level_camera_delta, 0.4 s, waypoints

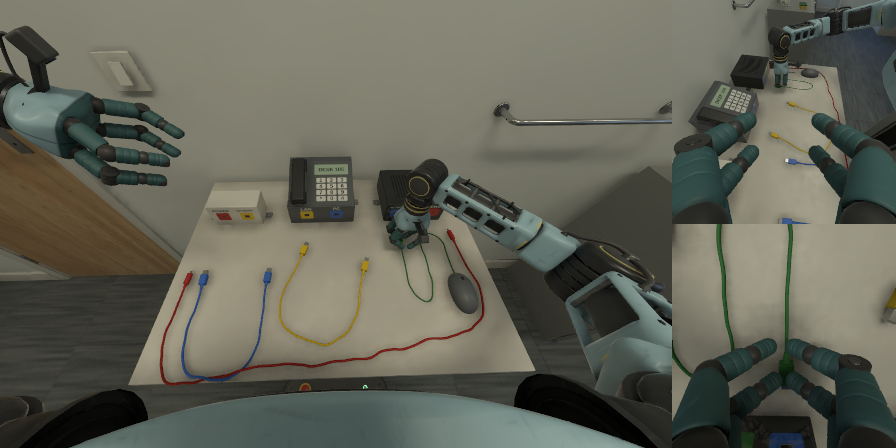R 193 543 346, 0 100 -7, -100 0 -6, 7, tips 19 -14 128, 19 9 126, -19 9 126, -19 -9 126. L -249 199 275, 81 57 12, 16 -2 -99, 51, tips 19 33 131, 19 -34 131, -19 -34 131, -19 34 131. Base. Head -2 53. Camera 571, 0 80 60, 100 0 0

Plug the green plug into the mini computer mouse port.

R500506500500500500524t500490504i500515505m500518506r500485505 L501500499500500500501t500500500i500499500m500499500r500501500 B500500500 E499499
